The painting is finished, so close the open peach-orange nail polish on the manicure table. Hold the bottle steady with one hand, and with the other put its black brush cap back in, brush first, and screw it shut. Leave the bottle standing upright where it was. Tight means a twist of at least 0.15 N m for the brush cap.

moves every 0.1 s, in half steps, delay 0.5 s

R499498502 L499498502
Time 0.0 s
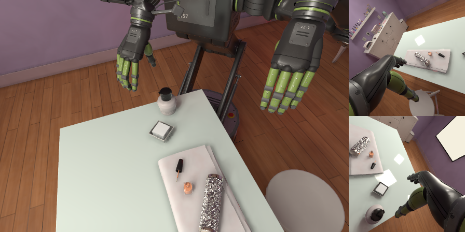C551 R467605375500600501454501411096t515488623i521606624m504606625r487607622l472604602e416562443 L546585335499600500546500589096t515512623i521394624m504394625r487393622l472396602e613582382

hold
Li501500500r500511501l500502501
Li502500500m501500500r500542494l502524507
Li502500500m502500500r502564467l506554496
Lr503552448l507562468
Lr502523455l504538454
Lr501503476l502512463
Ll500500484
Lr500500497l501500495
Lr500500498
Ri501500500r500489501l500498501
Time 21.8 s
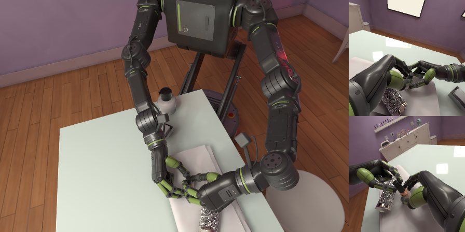C551 R496652307577550460454500411023t514527624i524564625m506567625r490542556l478542551e453620422 L499640305443566549567503574012t514468625i525439627m506442626r490457556l478458551e569616369

Rt503526491r500501499 Lr500502504
Lr500501504
Lr500500502l500500502
Lr500500502
hold
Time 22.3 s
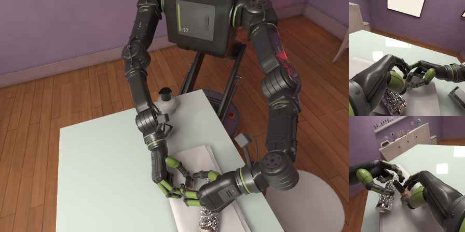C551 R496652307577550460454500411023t515527624i524564625m506567625r490542556l478542551e453620422 L499640305443566549567503574032t515477624i524430626m506431625r490458561l478461556e569616369

L501498504499492496500
L500496506495480491500
L501496510490468486500
L499496513488458480500
L497496513490450478500
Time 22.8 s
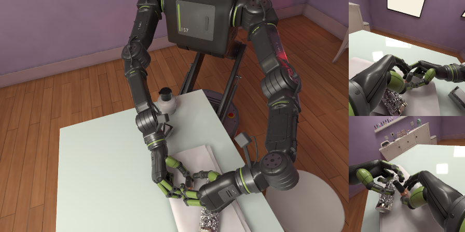C551 R496652307577550460454500411023t515527624i524564625m506567625r490543556l478542550e453620422 L499640305443566549567503574031t515476624i523430626m507431625r490460566l478461560e569616369

L494494514491448475500
L492494515492446473500
L491494513496442470500
L492496508498436469500
L491494505502436468500
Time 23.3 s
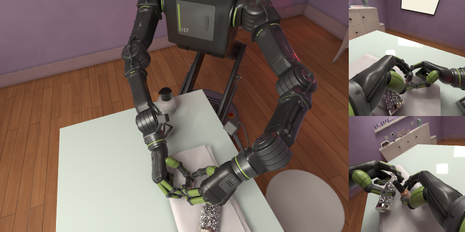C551 R496652307577550461454500411023t515527624i524564625m506567625r490543556l478542550e453620422 L499640305442576528545501589031t515476624i523430626m507431625r490460566l478461560e587617372

L493494504505436467500t500498501i500502500m500502500
L492494502510436468500t501497499i500503499m500502499
L492494502514436467500t500498500i500502500m500502500e382466494
L492494502517438470500t500499500e372466503
L494494502518442476500e375472514
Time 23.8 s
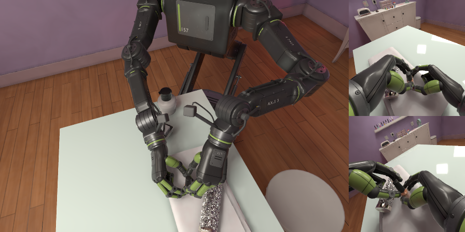C551 R496652307577550461454500411023t515527624i524564625m506567625r490543556l478542550e453620422 L498640306461592494487500599031t515476624i523430626m507431625r490460566l478461560e581610369

L496496501517450481500
L496498501514460484500
L497496503511472489500
L500496506
hold
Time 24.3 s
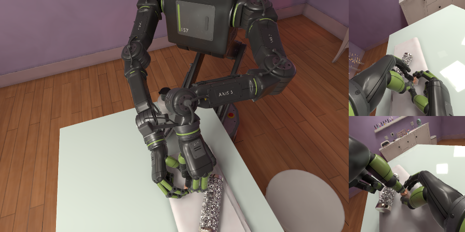C551 R496652307577550461454500411023t515527624i524564625m506567625r490543556l478542550e453620422 L497640306491599493435499576026t515474624i523433626m507433625r490460566l478461560e551602369

hold
L501498502500500500500
L499498502
hold
hold
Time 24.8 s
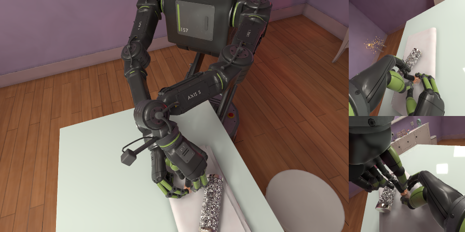C551 R496652307577550460454500411023t515527624i524564625m506567625r490543556l478542550e453620422 L497640306500600500421500561026t515474624i523433626m507433625r490460566l478461560e534599374

hold
hold
hold
L497500505t500498500i500504500m500503500
L496502507t500495500i500506500m500505500
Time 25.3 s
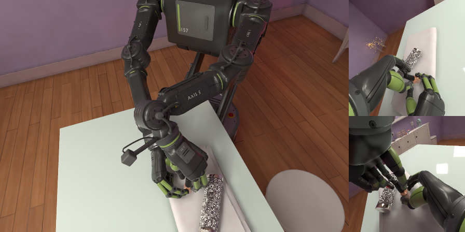C551 R496652307577550460454500411023t515527624i524564625m506567625r490543556l478542550e453620422 L497640306500600500421500561026t515474624i523433626m507433625r490460566l478461560e533599374

L497502505t500495500i500506500m500506500
Lt500495500i500506500m500506500
Lt500495500i500506500m500506500
L499498504500506500500t500496500m500501500
L499498504501526502500t500497499i500503499m500502499
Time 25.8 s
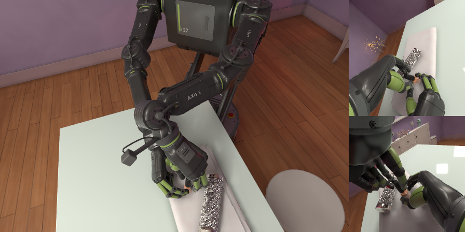C551 R496652307577550460454500411023t515527624i524564625m506567625r490543556l478542550e453620422 L497640306500600500420500561024t515473624i523435626m507434626r490460566l478461560e533599374

L502498506501548502500t501489496i499505497m499506497r500500498l500500498
L503498503500574500500t501486495i499507497m499508496r500500497l501500497e600512470
L501498504500590500500
L499496504500492500500t499486495i498509497m500508496r500500497l501499497
L499496502r500500497
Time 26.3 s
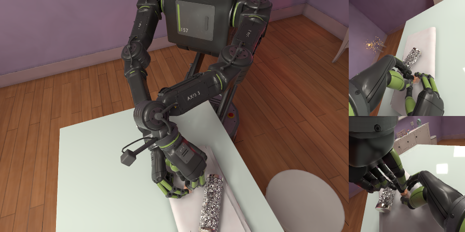C551 R496652307577550460454500411023t515527624i524564625m506567625r490543556l478542550e453620422 L497641306500600500426499567012t515468625i524442626m507440626r490460566l478461560e537600372

Li498507498l501500498
Lm500509497r500500497l500500498
hold
Lt501488496i499506498r500499497l500500498
hold
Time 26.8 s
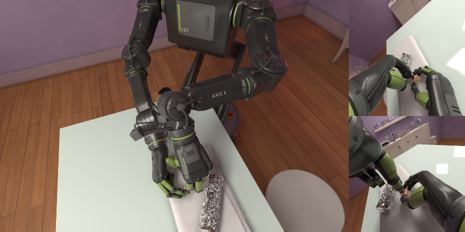C551 R497652307577550461454500411023t515527624i524564625m506567625r490543556l478542550e453620422 L497641306500600500445499583009t515466624i524443625m506440625r490460562l479460556e547601369

Ll500499498
L501496504500516500500
L503496503500538500500t501487496r499499499
L503496503501564502500t501486496l500499499
L501496504501582502500t500484495i498507497m499509496e585506491
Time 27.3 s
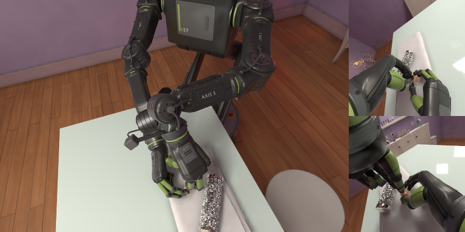C551 R496652307577550461454500411023t515527624i524564625m506567625r490543556l478542550e453620422 L497641306500600500443500582009t515466624i524444625m507440626r490460558l479460553e547601369

L501496504500592500500t500482494i498508497r500499499
L501496504500594500500t500481493i498509496m499510495
L501498502500594500500r500498499
L501498502501594502500
L501496502501592502500
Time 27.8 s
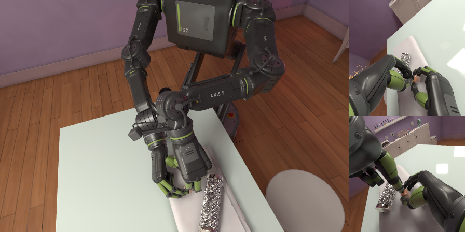C551 R496652307577550460454500411023t515527624i524564625m506567624r490543556l478542550e453620422 L497641306499600500483499598009t516466624i524443625m507441626r490458557l478459551e561603367

Rt503527490m500490497 L501496502499590502500
L501496502499590502500
L501498502501590502500
L501498502500572500500
L499496502500542500500
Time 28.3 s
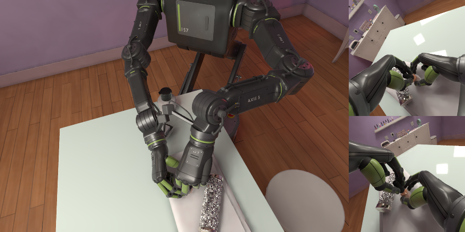C551 R496652307577550461454500411023t515527624i524564625m506566624r490543556l478542550e453620422 L498641306500600501557499582009t516466624i524443625m506441625r490457556l478458551e575606368

L501496502500522500500
L501496504500516500500t498488496i499506498m500508496
L501496504500516500500
L501496502500518500500t498489496m500508497
L499496502500512500500t499494498i499503499m500504498
